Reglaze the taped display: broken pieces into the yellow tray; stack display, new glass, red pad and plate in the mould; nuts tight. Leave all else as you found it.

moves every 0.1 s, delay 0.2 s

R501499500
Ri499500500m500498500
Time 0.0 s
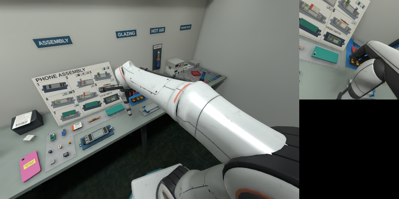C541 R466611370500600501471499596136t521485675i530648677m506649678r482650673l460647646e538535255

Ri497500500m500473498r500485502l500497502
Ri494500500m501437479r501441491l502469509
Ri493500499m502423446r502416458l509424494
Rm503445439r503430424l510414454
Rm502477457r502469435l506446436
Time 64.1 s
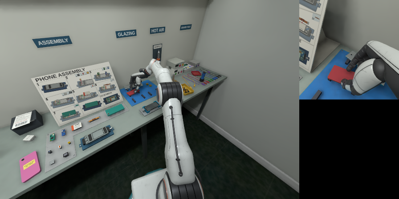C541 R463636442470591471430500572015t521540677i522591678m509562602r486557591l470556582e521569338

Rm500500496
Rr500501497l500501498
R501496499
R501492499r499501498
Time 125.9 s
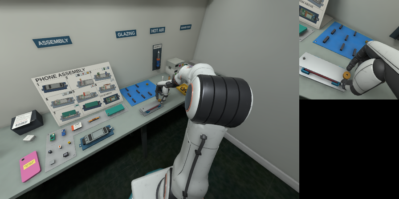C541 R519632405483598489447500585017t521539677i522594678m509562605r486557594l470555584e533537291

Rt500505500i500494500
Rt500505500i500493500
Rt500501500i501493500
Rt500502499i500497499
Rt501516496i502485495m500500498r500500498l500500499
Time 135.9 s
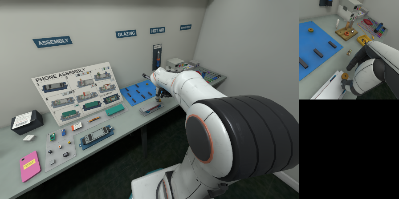C541 R519627404483598511559501581017t521539677i522594678m509561605r486557594l470556585e528534270

R500500499500483501500
R500500500500483501500
R500500500500486501500
R500499500500489501500i500499500
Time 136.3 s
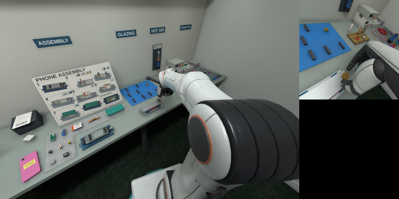C541 R519627404481598506535501594017t521539677i522594678m509561605r486557594l470556585e529534269

R500499499501494501500
Rm499500501
hold
R501500500
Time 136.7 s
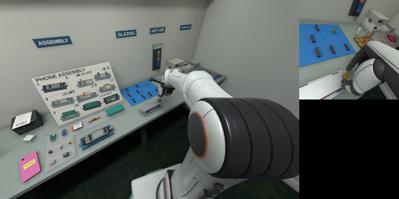C541 R519627403480598504522500598017t521539677i522593678m509561605r486557594l470556585e529534270

Ri501500500
R501501500
R501503500m499501500
R501507500
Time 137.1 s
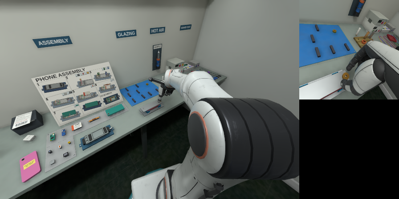C541 R519627404480598504522500598017t521539677i523593678m508561605r486557594l470556585e529534270

R502509501
R502509501m499500500
R501506500i501500500
R501503500m499500500
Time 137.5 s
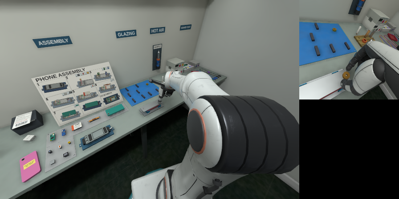C541 R520631404480598504522500597017t521539677i523593678m507562605r486557594l470556585e529534271

Rt500502500i500499500
R500502499t500506500i500496500
hold
Rt499506500i500495500
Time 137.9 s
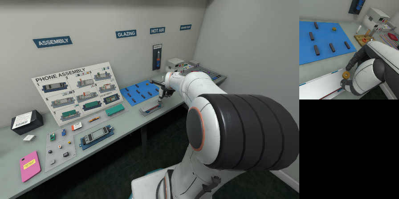C541 R520631404480598504522501597017t522539677i525593678m506562605r486557594l470556585e529534272

Rt500506500i501494500m499500501
Rt499507499i501494499
Rt499508499i500499499
Rt500505498i500496498
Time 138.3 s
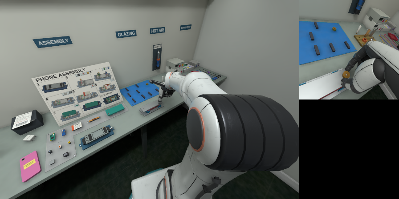C541 R520631404480598504522501597010t522543678i526588679m506562605r486557594l470556585e529534272

Rt501517495i501484495m501500497r500500497l500500498
Rt502528490i503472490m501499495r500500496l501500496
Rt503534487i504468487m502499495r500500496l501501496
Ri502469487m501500495r500500496l501501496
R500501501501501500500t503532488i492474488m501500495r500500496l501501496
Ri491492496m501500496r500500496
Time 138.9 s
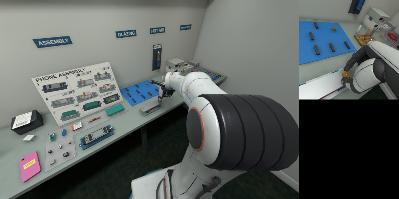C541 R520632404479598504522501597003t522547676i536581677m507561602r486557590l470556581e529534272

R503502503500502499500i493498499m501500496r500501496l500501497
Rt506528490i497493497m501500496r500501496l500501497
R510504503500501499500i499490496m501500496r499501496l500501497
R511504501500505499500t506527490m501500496r499501497l500501497
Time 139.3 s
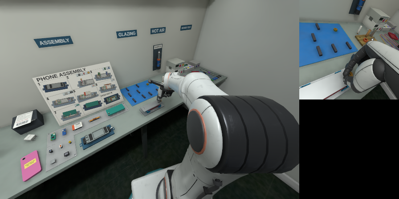C541 R518631404479598505524501597000t520554674i529565671m508561596r486557585l470557577e529534272

R511504501500511498500t506529489i500490495m500501497
R512505500500513498500i500490495r500502498l500501498
R511505500500514498500m500502498
R510505500500514498500r500502499
